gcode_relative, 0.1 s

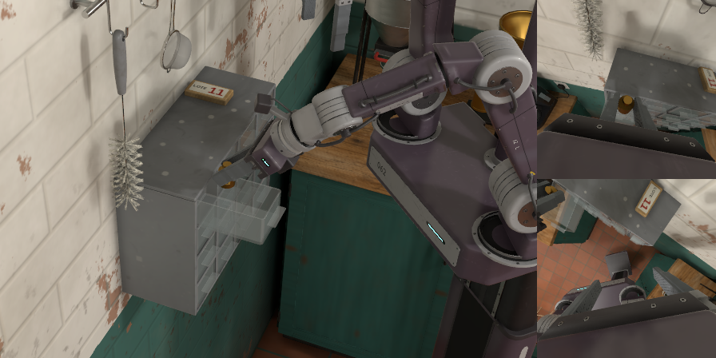R 277 -203 1582, 0 0 -100, 0 -100 0, 110. L 531 -45 1431, 50 -50 -71, -71 -71 0, 30. Camera 1004 1072 2415, -34 -69 -63, -91 41 5

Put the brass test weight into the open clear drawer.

T2 G91 G1 X0.2 Y-0.2 Z-15.1 A0.0 B0.0 C0.0 S19.6
